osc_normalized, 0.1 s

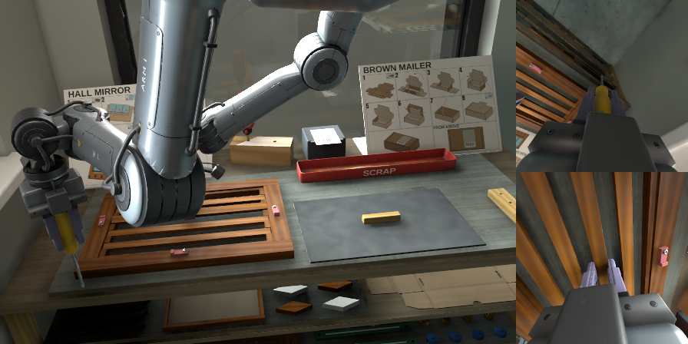R 451 -53 43, 15 -17 -98, 63 -74 22, 23. L 403 290 188, 0 0 -100, 36 93 0, 27. Base. Camera -311 632 671, 54 -70 -47, -81 -59 -6

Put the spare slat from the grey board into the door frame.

[0.005, -0.004, -0.004, 0.070, 0.066, -0.001, 0.98, 0.000, 0.000, 0.000, 0.000, 0.000, 0.000, 1.00, 0.000, 0.000, 0.000]
